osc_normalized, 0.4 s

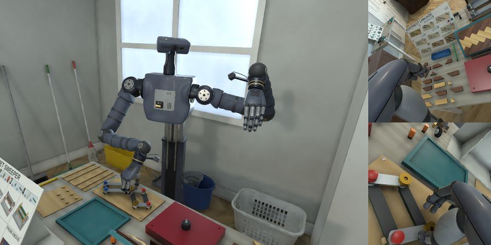R 421 -47 47, 0 0 -100, 95 -30 0, 37, tips 12 18 125, 24 70 125, 6 70 125, -10 40 66, -22 39 60. L 407 453 471, 0 0 -100, -100 0 0, 96, tips 15 12 123, 21 -106 124, 4 -106 125, -13 -107 122, -28 -104 102. Base. Camera 1260 415 718, -92 -24 -30, -27 96 6

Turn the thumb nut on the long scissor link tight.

[-0.220, -0.055, -0.001, 0.000, 0.000, 0.000, 0.37, -0.004, 0.004, 0.002, 0.000, 0.000, 0.000, 0.000, 0.000, 0.000, 0.000, 0.000, 0.000, 0.000, 0.000, 0.000, 0.000, 0.002, -0.001, 0.000, 0.000, 0.000, -1.00, 0.000, 0.000, 0.000, 0.000, 0.000, 0.000, 0.000, 0.000, 0.000, 0.000, 0.000, 0.000, 0.000, 0.000, 0.000, 0.002, 0.000, 0.003]
